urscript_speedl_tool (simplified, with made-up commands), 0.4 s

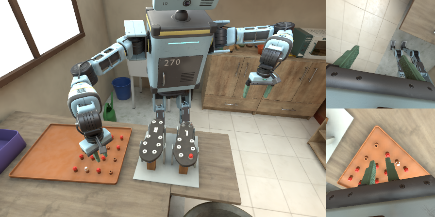R -255 636 470, -1 100 2, -66 1 -75, 25. L 489 520 779, 0 100 1, -100 0 0, 100. Base. Camera 768, 1 62 78, 100 -1 0

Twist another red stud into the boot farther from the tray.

right: speedl(in_tool([-0.059, 0.047, 0.134, 0.00, -0.01, -0.31]), a=5)
right: rq_move(198)
left: speedl(in_tool([0.000, 0.000, 0.000, 0.00, 0.00, 0.00]), a=5)
left: rq_move(23)
set_base([0.000, 0.000, 0.000])
